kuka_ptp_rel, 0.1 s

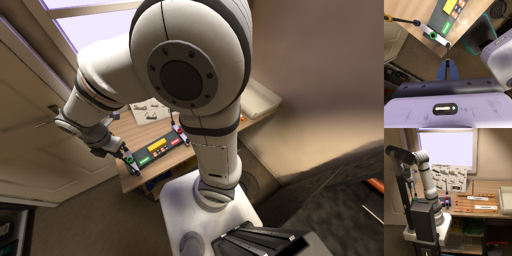R joints -52 7 122 0 52 88, 307 311 295, 0 0 -100, -59 -81 0, 6. Torso joints 554. Base. Head -23 54. Camera -9 122 776, 54 -23 -81, -39 -92 0

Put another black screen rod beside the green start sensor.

PTP_REL {A1 -0.03, A2 0.45, A3 0.35, A4 0.01, A5 -0.79, A6 0.02}
GRIP(0.4)
